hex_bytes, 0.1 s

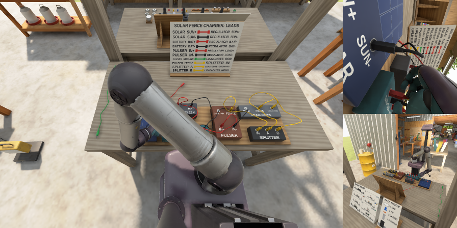R -16 721 288, 82 58 0, 1 -2 100, 14, tips 17 26 106, 17 68 107, 7 43 74, -10 40 66, -22 39 60. Base. Head 0 62. Camera 1643, 0 88 47, 100 0 0

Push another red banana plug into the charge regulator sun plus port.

78780577481B81280FD76800800800800800800800800800800800800800800800800800800800800
